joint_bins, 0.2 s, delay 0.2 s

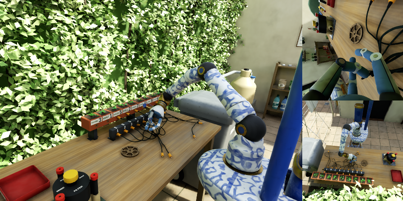R joints 26 52 12 83 42 75 59, 562 34 105, -6 81 -58, -15 -58 -80, 24, tips 0 29 102, 13 8 147, -14 8 146. Torso joints 485. Base. Camera -41 803 602, 58 -75 -32, -78 -62 4

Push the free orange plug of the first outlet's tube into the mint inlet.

121 113 128 153 103 115 98 43 128 128 128 128 128 128 128 128 128 128 128 128 128
